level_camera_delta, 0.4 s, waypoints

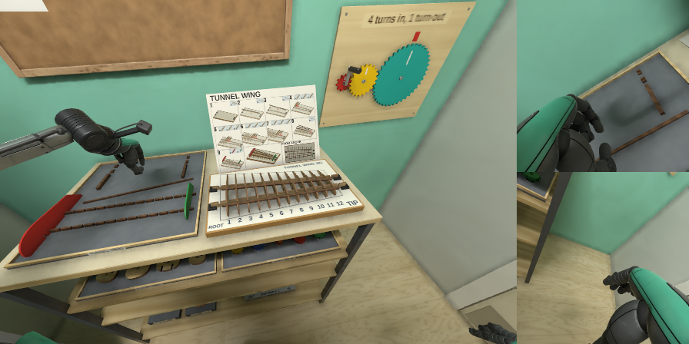R 479 570 21, 0 100 0, 26 0 96, 96, tips 15 -12 123, 21 106 124, 4 106 125, -13 107 122, -28 104 102. L -386 324 437, -2 100 5, 35 6 -93, 7, tips 18 -31 106, 18 -63 108, 6 -43 74, -10 -40 66, -21 -39 60. Base. Head 15 30. Camera 1281, -3 63 78, 100 4 0

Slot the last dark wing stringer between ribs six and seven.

R500500500t500500500i500500500r500500500 L446555504500496500501t500500500i500500500m500500500r500500500l500500500 B500500500
